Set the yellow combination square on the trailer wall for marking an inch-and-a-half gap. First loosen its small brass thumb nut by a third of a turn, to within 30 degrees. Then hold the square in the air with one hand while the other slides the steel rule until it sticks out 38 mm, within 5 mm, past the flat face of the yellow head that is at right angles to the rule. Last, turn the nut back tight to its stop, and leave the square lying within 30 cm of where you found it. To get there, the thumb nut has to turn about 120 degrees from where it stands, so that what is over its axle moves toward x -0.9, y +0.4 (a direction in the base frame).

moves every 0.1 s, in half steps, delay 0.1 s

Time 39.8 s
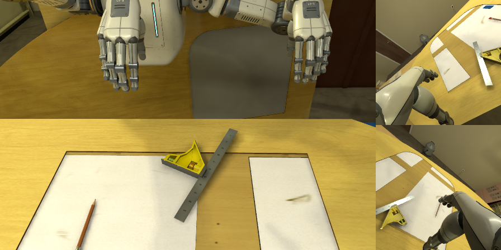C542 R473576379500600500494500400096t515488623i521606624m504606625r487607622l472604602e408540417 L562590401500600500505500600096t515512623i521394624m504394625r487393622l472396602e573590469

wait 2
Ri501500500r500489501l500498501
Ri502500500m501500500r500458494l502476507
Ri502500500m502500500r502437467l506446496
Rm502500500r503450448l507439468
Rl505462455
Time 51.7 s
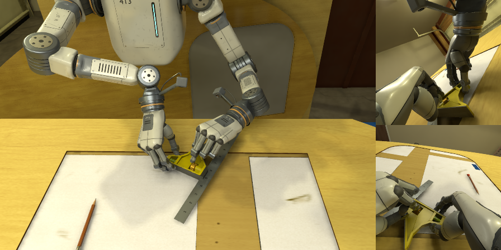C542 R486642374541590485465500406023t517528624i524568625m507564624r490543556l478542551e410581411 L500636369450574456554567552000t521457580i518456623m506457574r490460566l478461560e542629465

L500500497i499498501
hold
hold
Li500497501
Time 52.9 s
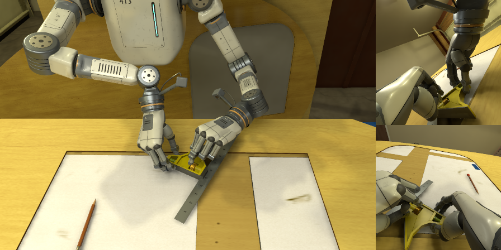C542 R486642374540590485464501407023t516528624i525567625m507564624r490543556l478542551e410581411 L500637368450574456554567552000t521456580i518452625m506457574r490460566l478461560e541629465

L503526505
L506526508
L505520507i500502499
Li500502499
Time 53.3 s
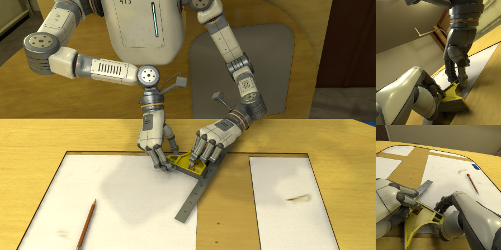C542 R486642374540590485464501407023t516528624i525568625m507565624r490543556l478542551e410581411 L500640370450574454552568552000t522454579i517448626m506457574r490460566l478461560e540630467

L503516505t499502501i500507498
L504516508i500506498
L505518509t499503502i501508498
L505518509
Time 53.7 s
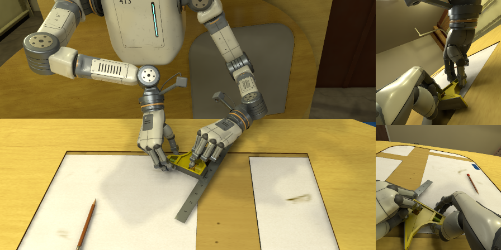C542 R486642374540590485464500407023t516528624i525567625m507564624r490543556l478542551e410581411 L501640370450574454552568552000t521453579i516446626m506457574r490460566l478461560e540630468

L507518511t500504502i502510497
Rm498483494 L505518509i502512496
L505518509t500504502i502514496
L504518508t500501501i502516495
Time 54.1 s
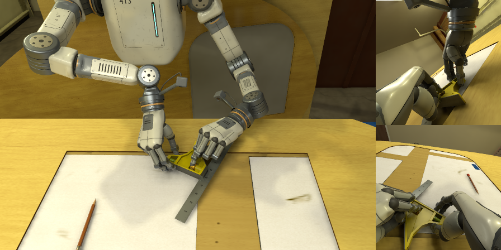C542 R486642374540590485464500407023t515528624i525568625m507565624r490543556l478542551e410581411 L502640372450573454552568552000t521457581i516443627m506457574r490460566l478461560e540630470

L504516508t500499500i503517495
L505516507t500498499i503515495
hold
L500514503i502514495
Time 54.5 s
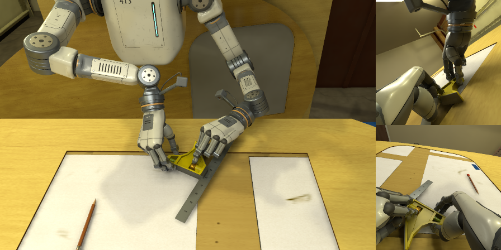C542 R486642374540590485464500407023t515528624i524568625m507565624r490543556l478542551e410581411 L503641374450573454552568552000t521456581i518450625m506457574r490460566l478461560e541630471

L497498500i501512495
L497482497i501512495
L493476489
L490478481i500503499
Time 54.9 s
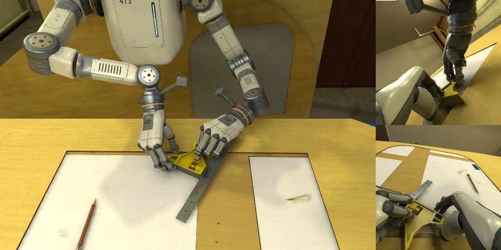C542 R486642374540590485465500407023t515528624i524568625m507565624r490543556l478542551e410581411 L503638373450574455553567552000t521456580i519460621m506457574r490460566l478461560e542629470

L488490477i499498501
L488502477i499496501
L492504485
Rt503541479i496477491 Li500498501
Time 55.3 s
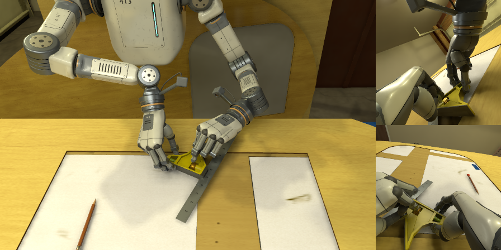C542 R486642374540590485465500407023t515528624i524568625m507565624r490543556l478542551e410581411 L500636369450574455553567552000t521457580i518456623m506457574r490460566l478461560e541629465

hold
hold
L500512500500498500500i499498501
L500522503i499498501
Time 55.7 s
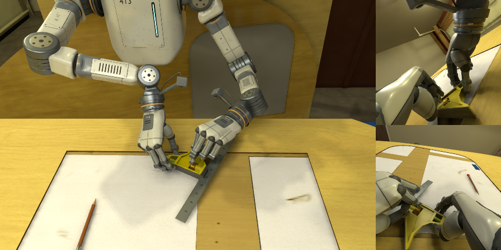C542 R486642374540590485465500406023t515528624i523567625m506565624r490543556l478542551e410581411 L500637369450574455553567552000t521456580i518454624m506457574r490460566l478461560e541629466

L503526505500498500500
L506524508
L505520507
Li500502499
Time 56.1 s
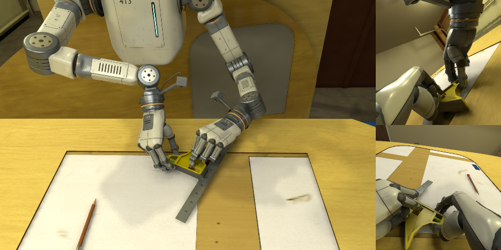C542 R486642374540590485465500406023t515528624i522567625m506565624r490543556l478542551e410581411 L500640370451574454551568553000t521454579i517448626m506457574r490460566l478461560e540630468

L502518504t500502501i500503499
L505518507
L505516509t501503502i501505499
L505516509i501507498
